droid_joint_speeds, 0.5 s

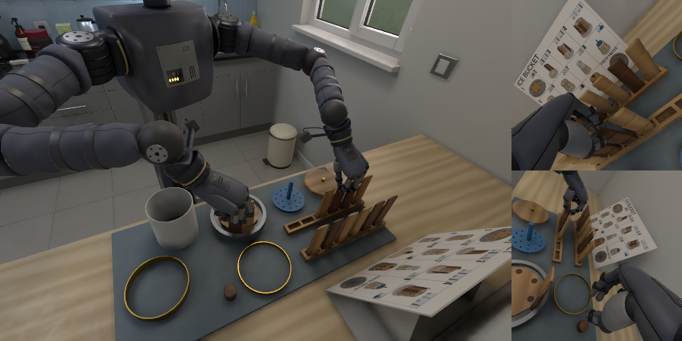R joints 81 56 -82 107 77 -55 14, 551 -182 1102, 0 0 -100, 77 64 0, 18, tips 15 31 125, 24 63 126, 7 63 125, -10 40 66, -21 39 60. L joints 76 37 -86 86 51 -57 34, 658 168 1025, 6 15 -99, -93 36 0, 4, tips 15 -35 125, 24 -53 126, 6 -55 126, -10 -40 66, -22 -39 60. Torso joints 819. Base. Camera 802 -388 1530, -50 55 -67, 72 70 5

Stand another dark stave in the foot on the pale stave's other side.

[0.00, 0.00, 0.00, 0.00, 0.00, 0.00, 0.00, 0.82, 0.000, 0.000, 0.000, 0.000, 0.000, 0.000, 0.000, 0.000, 0.000, 0.000, 0.000, 0.000, 0.000, 0.000, 0.000, 0.08, 0.04, 0.05, 0.05, 0.13, -0.05, -0.15, 1.00, 0.003, -0.012, -0.006, 0.000, 0.008, -0.002, 0.000, 0.007, -0.002, 0.000, -0.001, -0.011, 0.002, 0.000, -0.012, 0.000, 0.000, 0.000, 0.000]
